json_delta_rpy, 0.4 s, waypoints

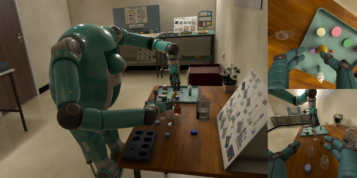R 387 -61 130, 1 99 -16, 100 -1 -1, 63, tips 0 -40 145, 12 39 147, -12 39 147. L 401 257 92, 1 0 -100, -48 88 -1, 40, tips 0 29 145, 12 -28 147, -12 -28 147. Base. Camera 627 -1092 587, -32 88 -34, 95 31 -8

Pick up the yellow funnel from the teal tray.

{"right": {"position": {"x": 0.0, "y": -0.2, "z": 0.1}, "thumb": {"thumb_x": 0.0, "thumb_y": 0.2, "thumb_z": 0.0}, "index": {"index_x": 0.0, "index_y": -0.3, "index_z": 0.0}, "middle": {"middle_x": 0.0, "middle_y": 0.3, "middle_z": 0.0}}, "left": {"position": {"x": -4.5, "y": 52.4, "z": -11.1}, "rotation": {"roll": -0.1, "pitch": 0.0, "yaw": 7.3}, "thumb": {"thumb_x": 0.0, "thumb_y": 0.0, "thumb_z": -0.1}, "index": {"index_x": 0.0, "index_y": -0.2, "index_z": -0.1}, "middle": {"middle_x": 0.0, "middle_y": -0.1, "middle_z": -0.1}}, "base": {"forward": -0.2, "left": -0.1, "turn_left": 0.0}}
